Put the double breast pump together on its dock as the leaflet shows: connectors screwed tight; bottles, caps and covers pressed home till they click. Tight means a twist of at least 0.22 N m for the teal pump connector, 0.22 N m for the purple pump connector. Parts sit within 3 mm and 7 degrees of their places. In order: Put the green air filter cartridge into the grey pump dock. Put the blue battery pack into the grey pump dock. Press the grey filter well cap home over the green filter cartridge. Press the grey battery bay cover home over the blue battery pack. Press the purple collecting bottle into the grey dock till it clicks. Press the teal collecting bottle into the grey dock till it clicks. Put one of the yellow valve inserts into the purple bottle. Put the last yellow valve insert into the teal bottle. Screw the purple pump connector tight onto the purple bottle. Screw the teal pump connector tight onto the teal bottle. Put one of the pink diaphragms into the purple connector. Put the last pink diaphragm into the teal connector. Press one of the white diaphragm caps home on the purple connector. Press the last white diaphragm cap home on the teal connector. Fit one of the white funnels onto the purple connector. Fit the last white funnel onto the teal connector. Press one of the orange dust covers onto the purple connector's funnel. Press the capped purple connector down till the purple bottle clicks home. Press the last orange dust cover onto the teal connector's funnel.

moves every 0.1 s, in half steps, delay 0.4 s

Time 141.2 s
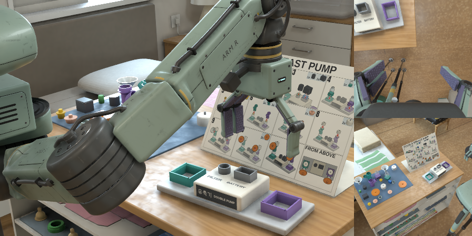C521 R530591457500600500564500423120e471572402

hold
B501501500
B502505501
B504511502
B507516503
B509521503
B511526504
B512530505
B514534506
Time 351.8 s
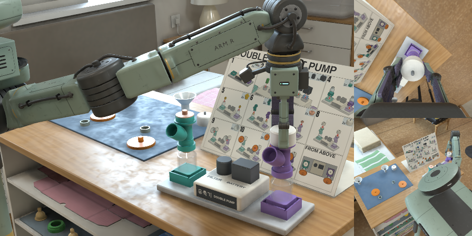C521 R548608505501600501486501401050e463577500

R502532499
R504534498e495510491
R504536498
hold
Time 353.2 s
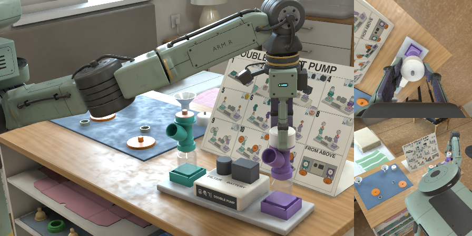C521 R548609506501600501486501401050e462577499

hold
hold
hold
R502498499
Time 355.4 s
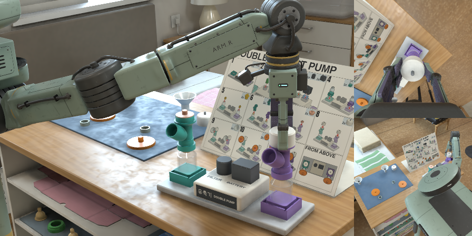C521 R548609505501600501486501401050e462577499

hold
hold
R500504500
R501508502502500499516
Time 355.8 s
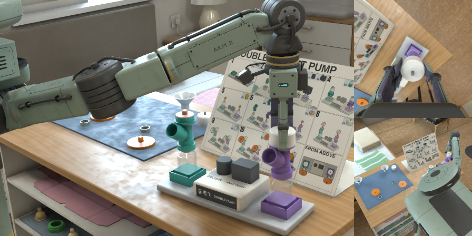C521 R548609506501600501486501401050e462577499

hold
hold
hold
hold
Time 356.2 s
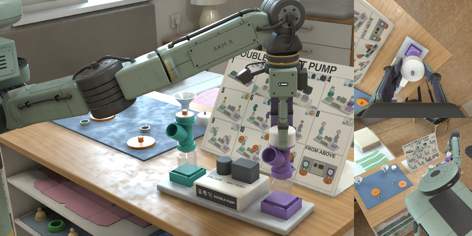C521 R548608506501600500486501401050e462577499

hold
hold
hold
R500470500e503474514
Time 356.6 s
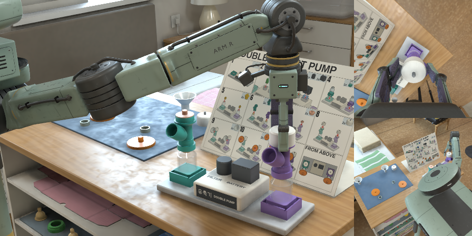C521 R548609506502600501486501401066e462578498

R499438503
R493412522
R487412545501502502500
R482422570498504501500
R478440588498506501500
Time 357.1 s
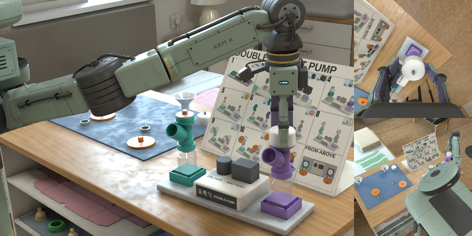C521 R548605506501600501486501401066e462576499

R475462600500506500500e498474514
R474480608501506502503e497482513
R474494608501506502503e504492512
R474498610501506502500e509496518
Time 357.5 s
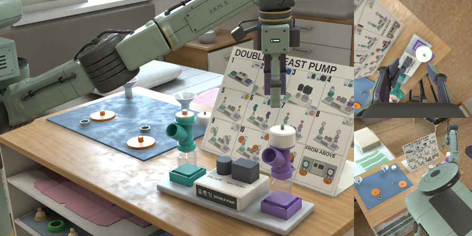C521 R545588517502600501484501401066e464567507

R473500613e512498523
R474502610501504502500e515498528
R474502610500506500500e516496535
R473500613500506500500e514492540
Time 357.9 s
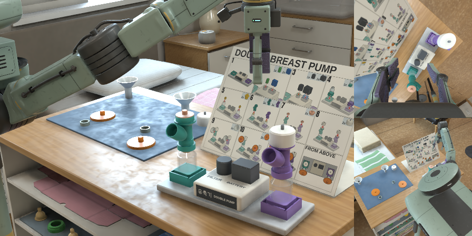C521 R540584540501600501480501402069e463563510

R474500610503506501500
R474500610503504501500
R473502613501504502500
R473500613500506500500e514490562
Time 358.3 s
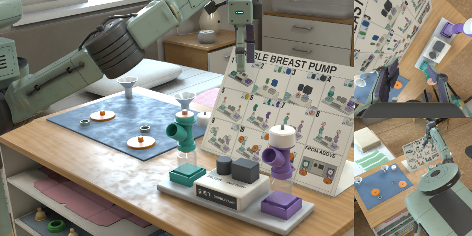C521 R534584564501600500476500403069e466562516

R474502610500506500500e510490563
R473506609500506500500e512496568
R475520605501506502500e513504565
R476534607503506501500
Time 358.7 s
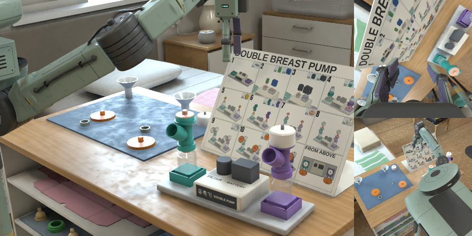C521 R528584588500600500473500404069e470561527

R478550597502504499500
R478564588500504500503
R479572585500506500500
R481576582502506499500e513528543
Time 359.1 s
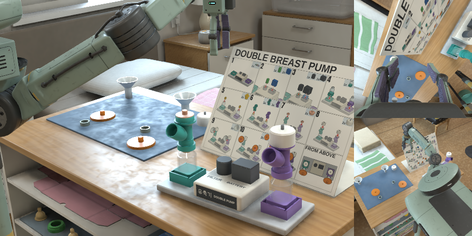C521 R522587611500600500468500405069e473560542

R481582577502504499500e511530539
R482584565500504500500e511536535
R486580548501504502500e512538523
R493572530e510534511
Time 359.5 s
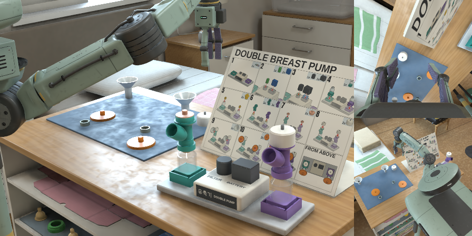C521 R518600630500600499464499407072e477566553

R498566517502500499500e509530500
R498568510
R500564504
R500554500
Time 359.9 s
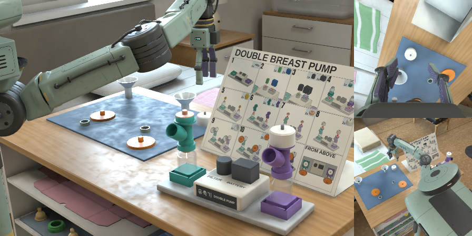C521 R514617642499600499461499408072e479573561

R500532500
hold
hold
hold
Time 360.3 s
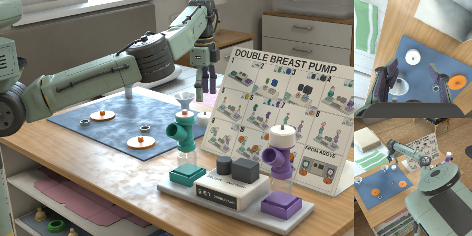C521 R514631644500600500462499408072e481580561

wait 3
R502500499
R504500498 B499502500
R506500495 B499504500
R510500493 B498506500
R514500493 B498508499
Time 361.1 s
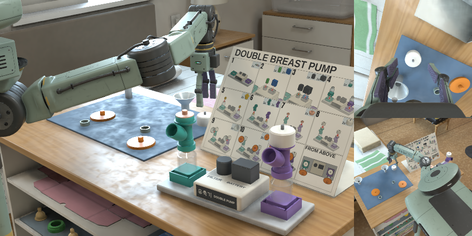C521 R514634644500600500462500408072e482582561

R518500491 B498511499
R519500488 B497512499
R522500486e500496496 B497513500
R524500485e498494496 B496514500
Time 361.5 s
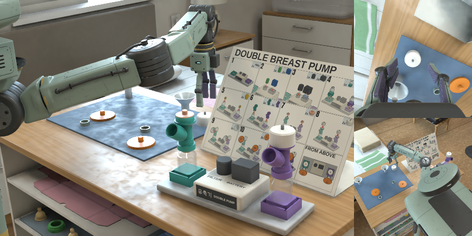C521 R514634644500600500462500408072e480582561

R525500487 B496515499
R525500487 B496516499
R526498484 B496516499
R524500485 B496515499
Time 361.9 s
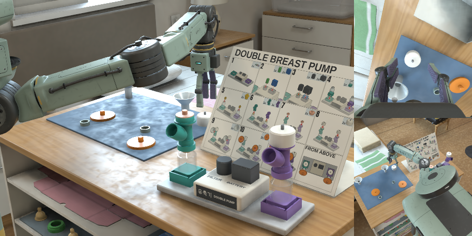C521 R514634644499600500461500408072e476582563

R524500485 B497514499
R524500485 B497514500
R521500489 B497513500
R518500491 B497511500
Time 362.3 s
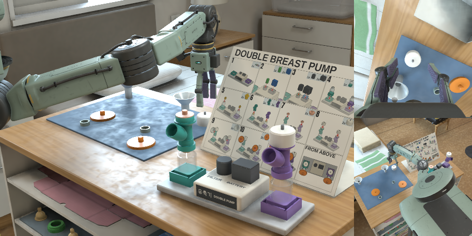C521 R514634644499600500461500408072e470582566

R515500490 B498509499
R514502493 B498508499
R509500495 B499506500
R505500497 B499504500
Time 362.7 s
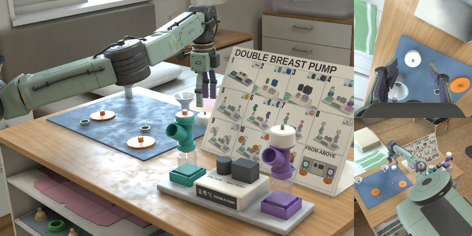C521 R514634644499600500461500408072e466583569

hold
hold
hold
hold
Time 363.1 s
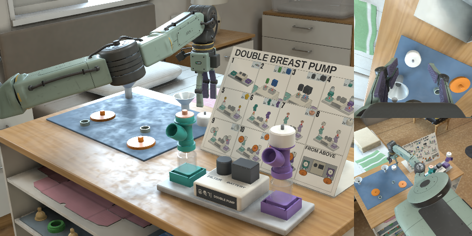C521 R514634644500600500461500408072e463584571

R500524500
R501546497
R501556497
R502548499
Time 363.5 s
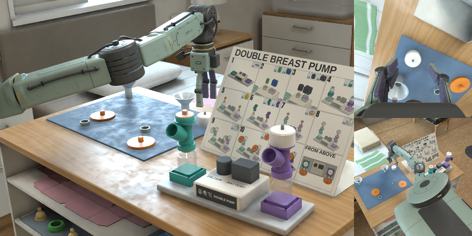C521 R514634644500600500461500408072e463584571

R500544500
R500538500e502514495
R500524500
R500508500
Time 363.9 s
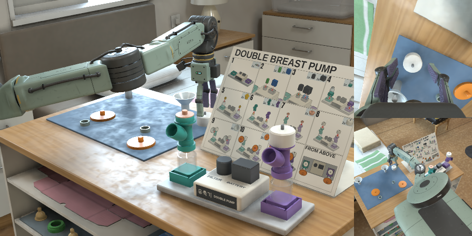C521 R514643644500600500461500408072e463588570

hold
R500500500500500500468
hold
hold
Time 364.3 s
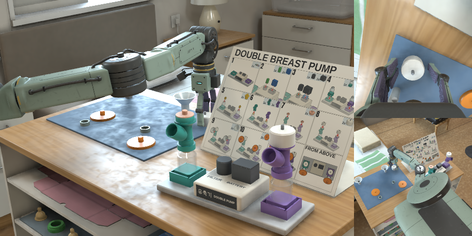C521 R514649644500600500461500408072e464591569

hold
hold
hold
hold
hold
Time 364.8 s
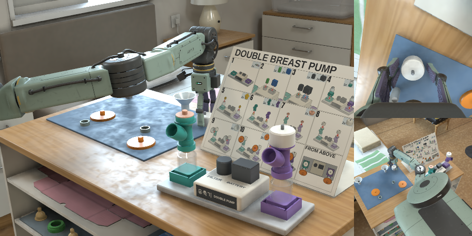C521 R514649644500600500461500408062e464591569

hold
hold
hold
hold
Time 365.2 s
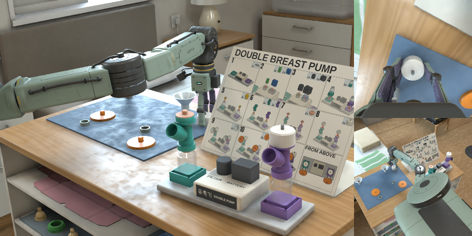C521 R514649644500600500461500408050e464591569

R500472491
R498444479
R493424456
R488422439e490454442
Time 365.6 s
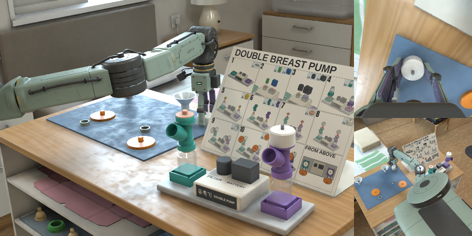C521 R514649644500600500461500408050e464591569

R488422425
R488424421
R487428414
R486432413e476464429
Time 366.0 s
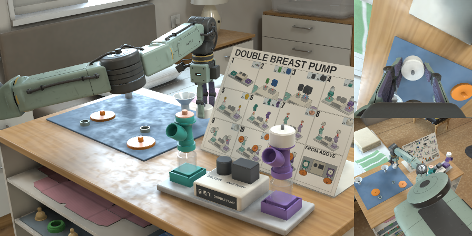C521 R513639639500600500461500408050e463587564

R485440406e473466426
R485446402e470472425
R485454397e467482425
R485460397e463484425
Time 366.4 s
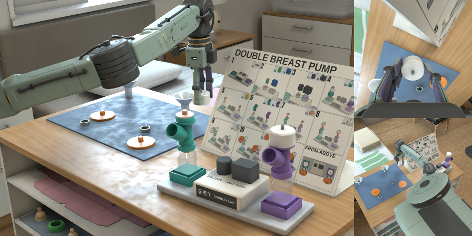C521 R511623623500600500461500408050e460578549

R485464397e460486428
R484464396e458486432
R484464396e455488436
R484464396e455490440
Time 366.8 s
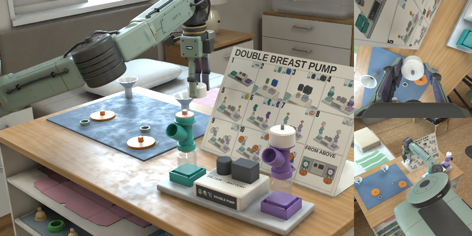C521 R508612602500600500461500408050e454572533

R485464395e455492444
R485466393e452492448
R485468397e456492455
R485476402e457496457
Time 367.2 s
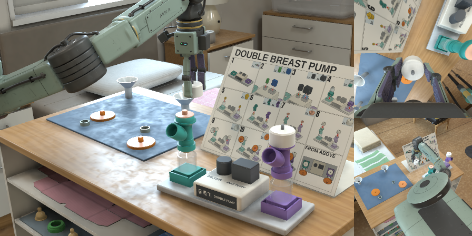C521 R504604581500600500461500408050e444570518

R489494422
R494512449
R497514477
hold
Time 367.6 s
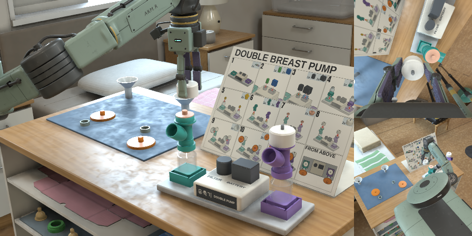C521 R501597558500600500461500408050e434568506

hold
hold
hold
hold
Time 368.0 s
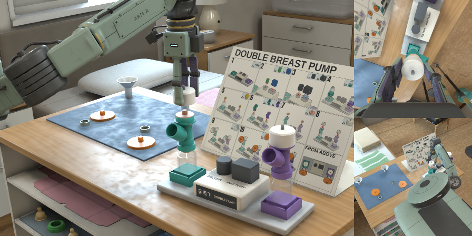C521 R499597546500600500461500408050e429570500

hold
R500510500
R500522500
R500524500
R500520500
R500522500
R499528498
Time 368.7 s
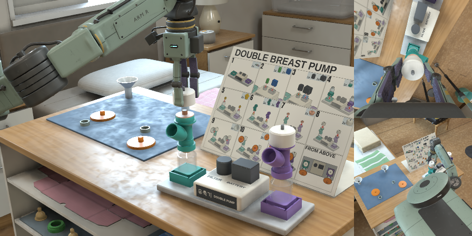C521 R499598546500600500461500408050e429570500

R499526498
R500520500e495504496
R500512500
R500504500
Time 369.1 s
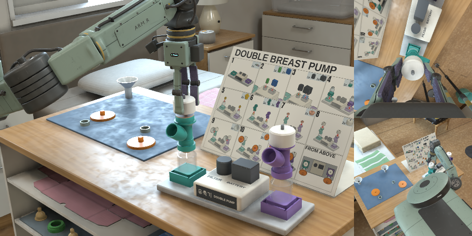C521 R499603547500600500461500408050e429573499

hold
hold
R500506500
R500510500
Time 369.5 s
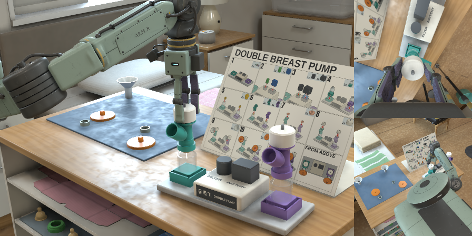C521 R499607546500600500461500408050e429575498

R500514500e496498497
R500520500e495492498
R500522500e492490497
R500526500e491494496
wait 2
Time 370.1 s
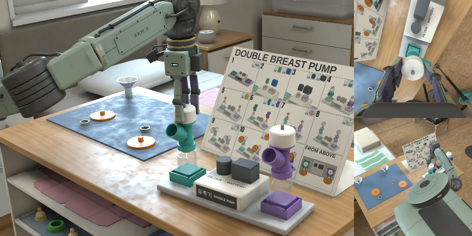C521 R499608546500600500461500408050e428574498

R500518500
R500510500500500500500
R500502500
R500498500
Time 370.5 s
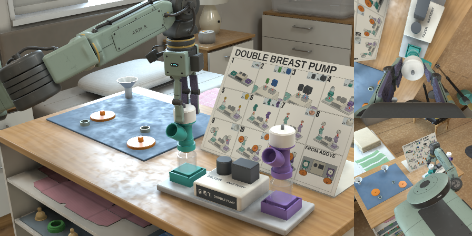C521 R499608546501600500461500408050e427571498

R500496500
hold
hold
R500500500
R500502500499500498516
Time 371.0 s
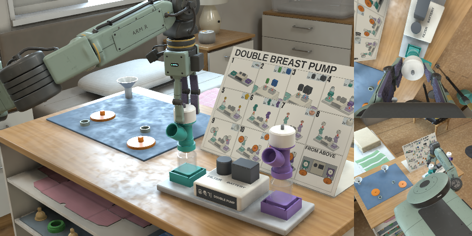C521 R499608546500600500461500408050e427571498

hold
R500502500500500500500
R500502500
hold
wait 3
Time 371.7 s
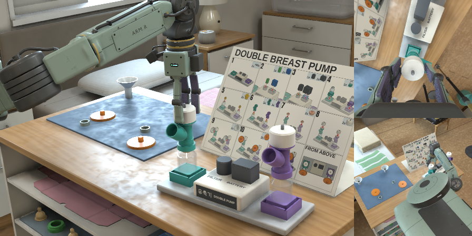C521 R499608546501600500461500408061e427571498

R500470500
R498442505e499468516
R492426529e511468526
R484434556500500500503e525484530
R476460583e530492532
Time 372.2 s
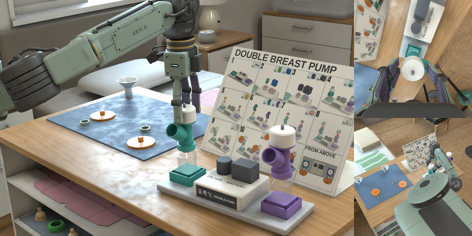C521 R499608546501600500461500408066e427571498

R471484599500500500505e536500535
R467496610
R467500610
R468500607e541498548
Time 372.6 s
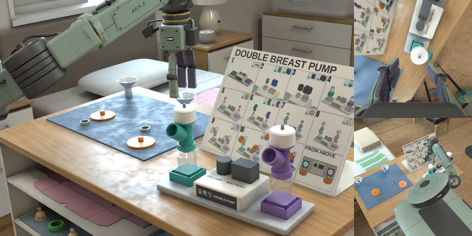C521 R497593554501600500461500408067e429566502

R470500606501500502504e542498555
R471502608e535488558
R470502606500500500503
R467500605
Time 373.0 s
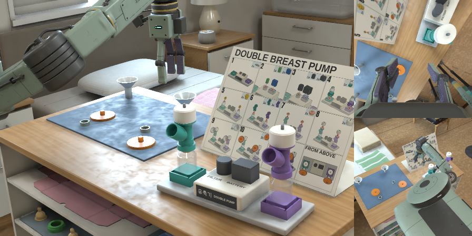C521 R490592577501600499461500408071e436565510

R468500607
R469500609e523482574
R470500606503500501504e518480577
R468498607
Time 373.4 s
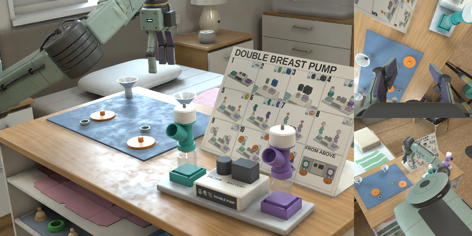C521 R483593600501600499461499408077e444563523

R470500606
R469500609
R467500610502500499503
R467500610e512510600
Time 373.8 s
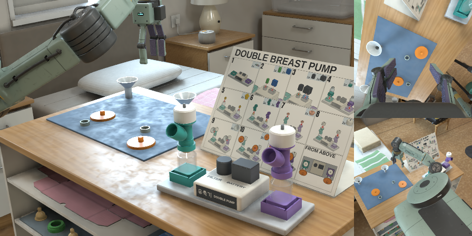C521 R476592623500600499461499408081e450559540

R470500606e506514603
R470502606e496508604
R469502609502500499504e485504605
R469506609e478504604
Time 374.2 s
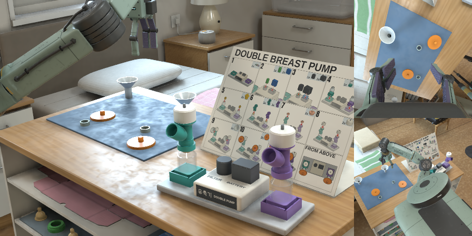C521 R469592647500600499461500408084e453558560

R468512607502498499503e472508603
R469526604e472516598
R472542601502500499500e471526592
R475558594e473532582
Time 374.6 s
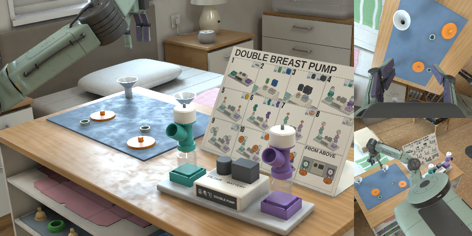C521 R463593669500600499460499408088e452560582

R477568586502500499504
R479574581
R480578578502500499503
R481576571
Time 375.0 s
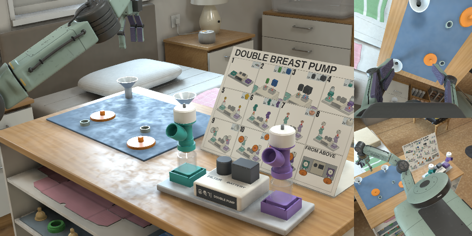C521 R456599691500600499461499408090e446564604

R484572560
R489564544
R496552527
R501530511e499508503
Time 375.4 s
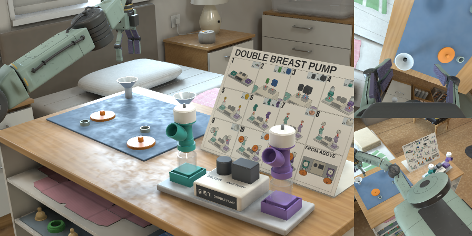C521 R451615708499600499461499408096e439573620

hold
hold
hold
R500500500
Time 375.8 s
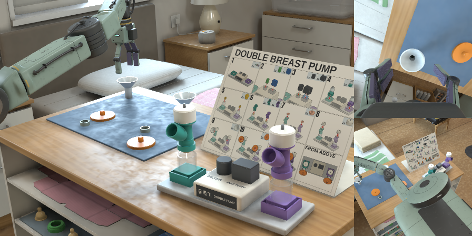C521 R449627717500600499461499408096e434581629

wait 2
R500518500
R498534501
R499540503
R500536500
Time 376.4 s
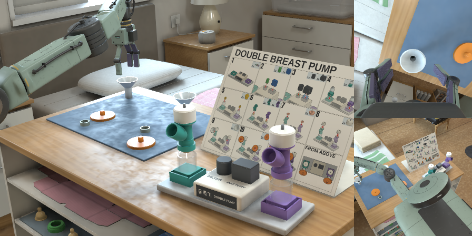C521 R449627717500600500461500408096e434580629

R500532500
R500530500
R500520500
hold
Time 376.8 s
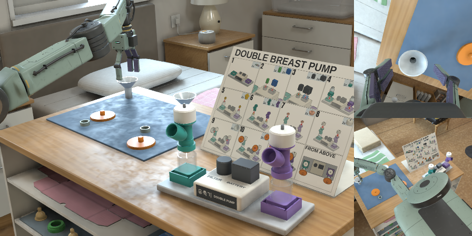C521 R449633717500600500461500408096e435583628

hold
R498498501500500500468
hold
hold
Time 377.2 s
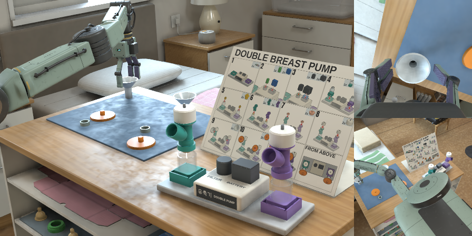C521 R449639717500600500461500408096e437586628

hold
hold
hold
hold
